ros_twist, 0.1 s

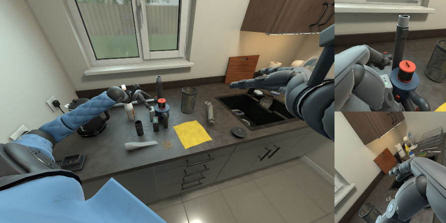R 465 -1 482, 55 75 -37, 82 -57 6, 96, tips 17 -13 122, 29 106 124, 6 107 125, -18 107 121. L 533 433 224, 47 -45 -76, -72 -69 -4, 96, tips 17 14 122, 29 -102 125, 6 -107 125, -13 -40 66. Camera 100 45 606, 67 40 -62, 51 -86 0

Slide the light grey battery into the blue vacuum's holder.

finished: true
